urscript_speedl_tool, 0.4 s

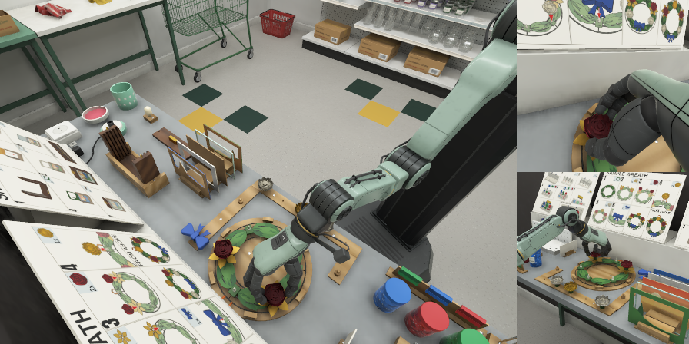R 44 655 194, 4 93 -37, -99 -1 -13, 44, tips 22 24 148, 32 87 150, 8 87 149, -14 51 67. Camera 711, 1 76 65, 100 -1 0

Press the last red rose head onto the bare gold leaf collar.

speedl(in_tool([0.002, -0.002, -0.006, 0.01, -0.01, 0.01]), a=5)
rq_move(147)
set_thumb([-0.004, -0.099, 0.030])
set_index([0.007, 0.055, 0.012])
set_middle([0.002, 0.053, 0.016])
set_ring([0.000, 0.000, 0.000])
